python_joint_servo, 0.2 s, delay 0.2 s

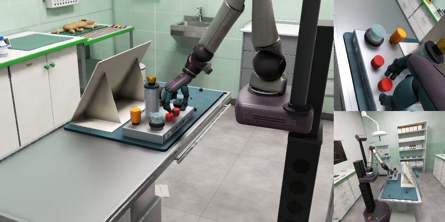R joints -67 26 -63 139 -76 -40 60, 377 126 83, 0 0 -100, 77 64 0, 38, tips 15 20 124, 24 73 125, 6 73 125, -10 40 63, -21 39 59. Torso joints 740. Base. Camera -77 1448 635, 32 -87 -37, -94 -35 0
arm.servo_j([-1.166, 0.458, -1.102, 2.429, -1.330, -0.700, 1.042])
arm.gripper.move(0.038)
arm.move_thumb(0.015, 0.020, 0.124)
arm.move_index(0.024, 0.073, 0.125)
arm.move_middle(0.006, 0.073, 0.125)
arm.move_ring(-0.010, 0.040, 0.063)
arm.move_little(-0.021, 0.039, 0.059)
torso.move(0.740)
base.move(0.000, 0.000, 0.000)

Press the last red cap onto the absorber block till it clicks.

arm.servo_j([-1.468, 0.173, -1.229, 2.525, -1.338, -0.350, 1.147])
arm.move_thumb(0.016, 0.020, 0.124)
arm.move_middle(0.006, 0.074, 0.124)
arm.move_ring(-0.010, 0.040, 0.066)
arm.move_little(-0.022, 0.039, 0.058)
torso.move(0.741)
